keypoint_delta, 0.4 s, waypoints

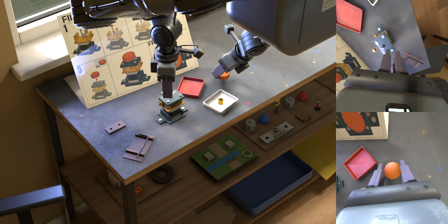R 155 1106 1478, -39 82 43, 75 0 66, 43. L -21 1031 1279, 0 100 0, -7 0 -100, 13. Base. Camera 1148, -1 66 76, 100 2 0

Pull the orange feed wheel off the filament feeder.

R500521500518501516481501484 L500500500499500500500500500 B500500500
